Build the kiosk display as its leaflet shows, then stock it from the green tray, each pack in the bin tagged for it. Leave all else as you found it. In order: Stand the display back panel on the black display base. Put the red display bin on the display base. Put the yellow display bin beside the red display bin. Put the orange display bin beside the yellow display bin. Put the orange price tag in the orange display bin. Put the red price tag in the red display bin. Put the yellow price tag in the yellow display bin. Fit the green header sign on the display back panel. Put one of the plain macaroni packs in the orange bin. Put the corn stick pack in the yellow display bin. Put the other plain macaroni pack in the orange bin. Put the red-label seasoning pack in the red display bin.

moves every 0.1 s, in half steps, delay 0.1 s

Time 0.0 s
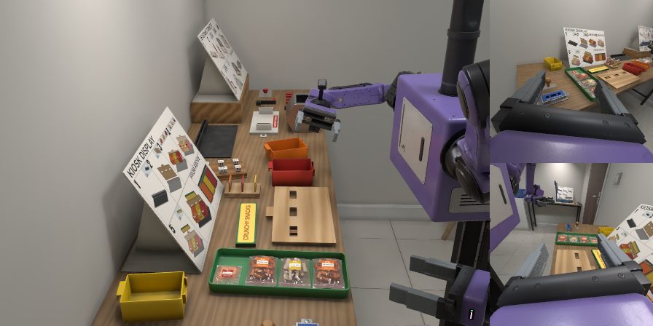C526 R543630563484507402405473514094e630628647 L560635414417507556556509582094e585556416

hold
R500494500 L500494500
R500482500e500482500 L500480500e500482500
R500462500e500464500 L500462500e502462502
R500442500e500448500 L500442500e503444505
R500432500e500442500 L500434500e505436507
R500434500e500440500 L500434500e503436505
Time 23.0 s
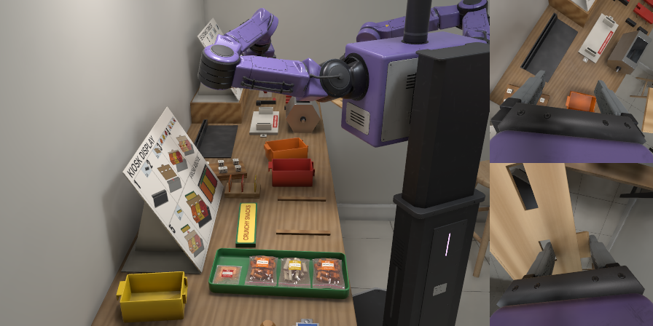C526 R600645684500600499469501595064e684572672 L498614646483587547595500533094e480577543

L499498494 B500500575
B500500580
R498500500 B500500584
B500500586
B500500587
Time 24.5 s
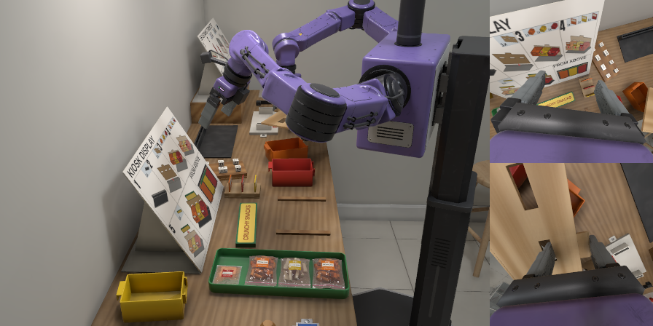C526 R527645647501600500414500552064e596572693 L475614551457586525551500586094e528578461

R504500503 L501498504
hold
hold
L500500500
hold
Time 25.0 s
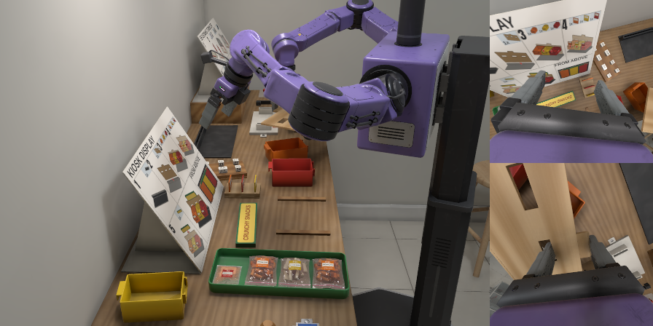C526 R527645647500600500414500551064e594572693 L475614551456587525550500586094e529577460

R500498500
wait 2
R488490502503498507500
R471480503505496517500
R448464506509492530500
R432452507512490538500
R420446507513488545500
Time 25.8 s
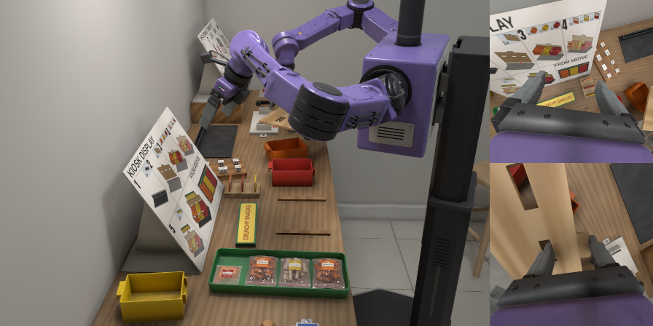C526 R524643647494600502414494550064e595571693 L475614551457587525550500586094e529577460

R416444508514488549500
R414446508514488549500
R414450508516488551500
R414456508516488549500
R414460508516488551500
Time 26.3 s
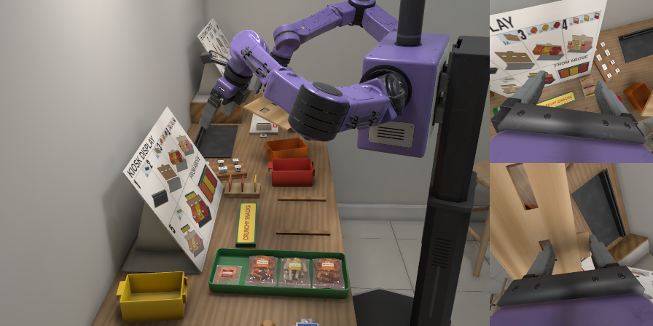C526 R508633649464593510417463541064e595569692 L475614551456587525550500587094e529577460

R414464506514486549500
R414466506514486551500
R416468506514486549500
R416468506516488551500
R418466507516488551500
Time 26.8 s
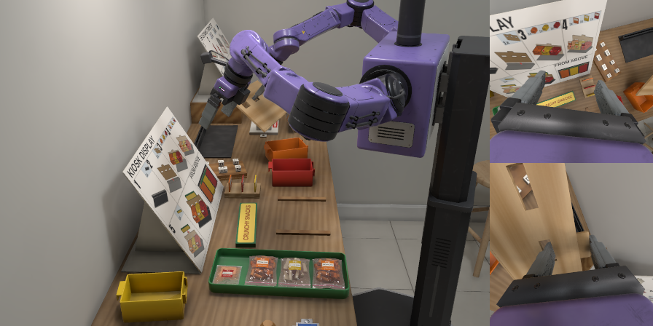C526 R492627650435575514431435530064e594570692 L475614551456587525550500587094e529577460

R418468505516488551500e480534501
R418468505516486551500e479544503
R420472505516486549500e476548500
R420476505516486549500
R422482505516488549500
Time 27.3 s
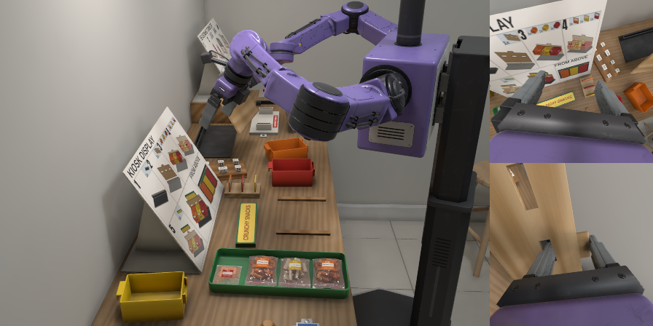C526 R476621651414548514454413517064e590576692 L475614551456587525550500587094e529577460

R422488503514488551500
R422494503514488551500
R425506502514486551500
R431520503515488547500
R449540502512490536500
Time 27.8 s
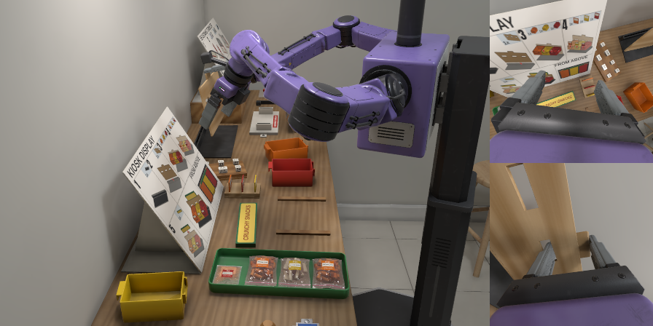C526 R460618652402517510484402506064e583588690 L475614551456587525550500587094e529577460

R469550501
R488542500
R498526500
hold
hold
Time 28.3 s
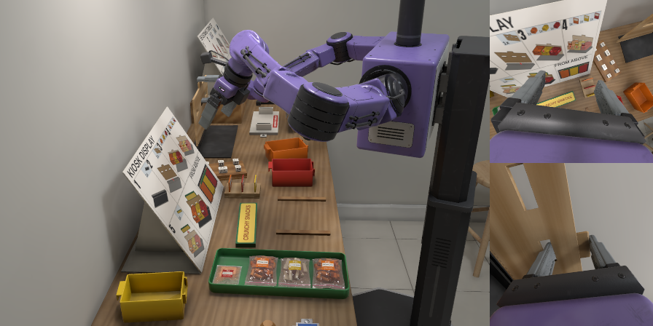C526 R454625653400501506499400500064e580600687 L475614551457587525550500587094e529577460

hold
hold
R497502516500500502500
R494504536
R489508565502500502500
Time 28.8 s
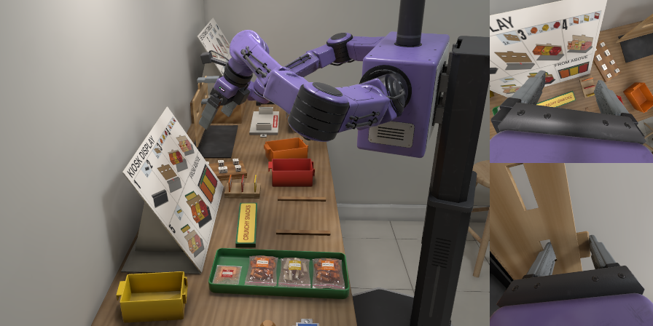C526 R454626653400500506500400500064e580601687 L475614551457587525550500587094e529577460

R486510585
R482516594
R481522592502500500500
R479532578504500501500
R480536560
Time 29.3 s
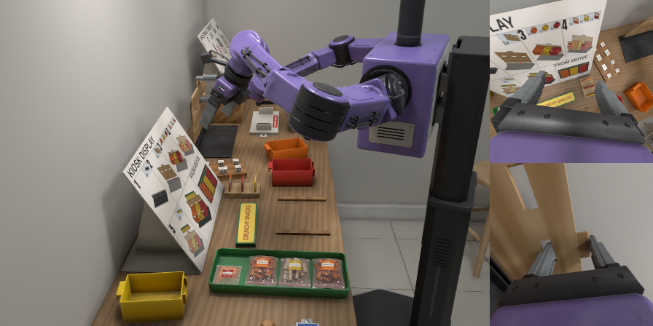C526 R450628669400499506501400500064e582603688 L475614551456587525550500586094e529577460

R484542538e494536487
R491536521e496530489
R497526508e497524491
hold
hold
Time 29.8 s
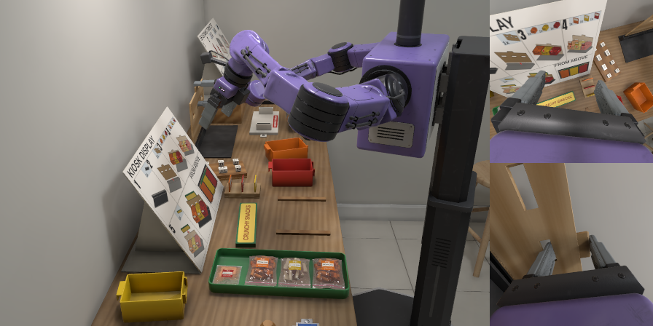C526 R448635675400499506501400498064e581609686 L475614551457587525550500587094e529578460

hold
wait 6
R502498500
R504498501
hold
R504498501
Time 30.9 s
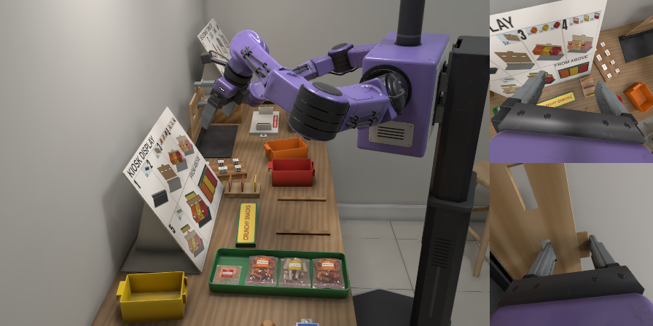C526 R448636675400499506501400498064e581609686 L475614551457587525550500587094e529577460

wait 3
R500502500
R500506500
R500510500
R500514500
R500514500
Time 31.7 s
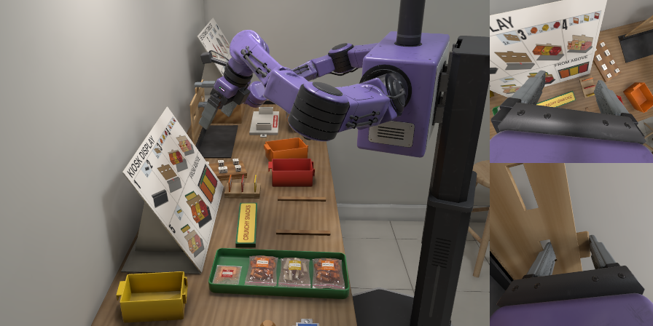C526 R448636675400499506501400498064e582610686 L475614551457587525550500587094e529577460

R500516498
hold
hold
R502502500
hold
